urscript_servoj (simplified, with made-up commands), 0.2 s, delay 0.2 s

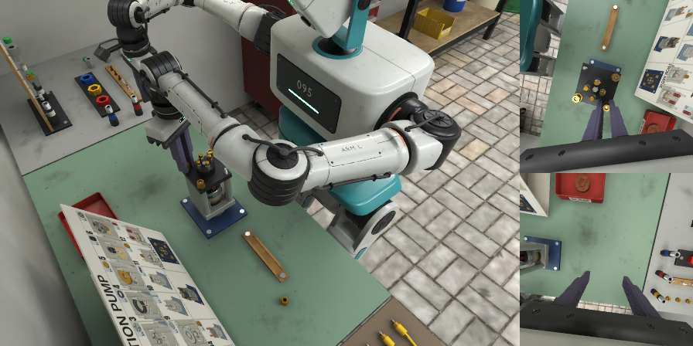R joints 118 75 -102 115 -77 100 -142, 377 -361 193, 0 0 -100, 4 -100 0, 77. L joints 98 -9 -82 73 95 -99 -159, 402 -118 182, 0 1 -100, 89 46 0, 14. Torso joints 344. Base. Camera 574 458 815, -36 -54 -76, -82 57 -1
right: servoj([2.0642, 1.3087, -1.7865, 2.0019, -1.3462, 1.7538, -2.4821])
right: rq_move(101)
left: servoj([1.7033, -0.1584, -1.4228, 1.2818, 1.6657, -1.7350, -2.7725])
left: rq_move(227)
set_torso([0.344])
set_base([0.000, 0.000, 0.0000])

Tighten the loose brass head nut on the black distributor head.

left: servoj([1.7043, -0.1577, -1.4239, 1.2805, 1.6627, -1.7314, -2.6788])
left: rq_move(197)
set_base([0.000, 0.000, 0.0001])
